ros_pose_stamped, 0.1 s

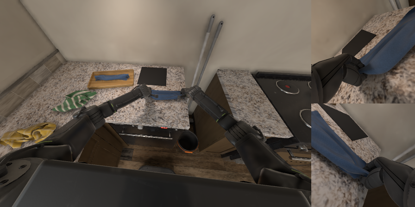R 641 -144 926, 6 1 -100, 99 14 6, 0, tips 15 42 100, 18 51 105, 3 51 105, -10 47 102, -23 48 92. L 628 106 925, 6 0 -100, -100 0 -6, 0, tips 15 -40 100, 19 -52 105, 4 -52 105, -11 -48 102, -24 -50 91. Base. Head 6 54. Camera 125 7 1542, 58 6 -81, 10 -100 0
right_pose: {position: {x: 0.6414, y: -0.1441, z: 0.9262}, orientation: {x: 0.654, y: 0.756, z: 0.021, w: 0.020}}
right_gripper: {position: 0.0000}
right_thumb: {thumb_x: 0.0146, thumb_y: 0.0420, thumb_z: 0.0995}
right_index: {index_x: 0.0182, index_y: 0.0514, index_z: 0.1052}
right_middle: {middle_x: 0.0032, middle_y: 0.0508, middle_z: 0.1046}
right_ring: {ring_x: -0.0103, ring_y: 0.0466, ring_z: 0.1018}
right_little: {little_x: -0.0230, little_y: 0.0482, little_z: 0.0920}
left_pose: {position: {x: 0.6278, y: 0.1061, z: 0.9254}, orientation: {x: -0.705, y: 0.708, z: -0.020, w: 0.021}}
left_gripper: {position: 0.0000}
left_thumb: {thumb_x: 0.0149, thumb_y: -0.0404, thumb_z: 0.0998}
left_index: {index_x: 0.0190, index_y: -0.0523, index_z: 0.1051}
left_middle: {middle_x: 0.0035, middle_y: -0.0518, middle_z: 0.1046}
left_ring: {ring_x: -0.0108, ring_y: -0.0482, ring_z: 0.1020}
left_little: {little_x: -0.0235, little_y: -0.0495, little_z: 0.0914}
base: {forward: 0.0000, left: 0.0000, turn_left: 0.000}
head: {pan: 0.100, tilt: 0.948}

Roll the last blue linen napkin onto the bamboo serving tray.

right_pose: {position: {x: 0.6415, y: -0.1446, z: 0.9234}, orientation: {x: 0.654, y: 0.756, z: 0.023, w: 0.022}}
right_thumb: {thumb_x: 0.0168, thumb_y: 0.0606, thumb_z: 0.0880}
right_index: {index_x: 0.0164, index_y: 0.0317, index_z: 0.0971}
right_middle: {middle_x: 0.0037, middle_y: 0.0426, middle_z: 0.1010}
right_ring: {ring_x: -0.0102, ring_y: 0.0460, ring_z: 0.1018}
right_little: {little_x: -0.0229, little_y: 0.0476, little_z: 0.0920}
left_pose: {position: {x: 0.6279, y: 0.1058, z: 0.9225}, orientation: {x: -0.705, y: 0.708, z: -0.023, w: 0.024}}
left_thumb: {thumb_x: 0.0168, thumb_y: -0.0609, thumb_z: 0.0877}
left_index: {index_x: 0.0170, index_y: -0.0330, index_z: 0.0973}
left_middle: {middle_x: 0.0038, middle_y: -0.0435, middle_z: 0.1010}
left_ring: {ring_x: -0.0108, ring_y: -0.0465, ring_z: 0.1020}
left_little: {little_x: -0.0235, little_y: -0.0489, little_z: 0.0914}
base: {forward: -0.0001, left: 0.0000, turn_left: 0.000}
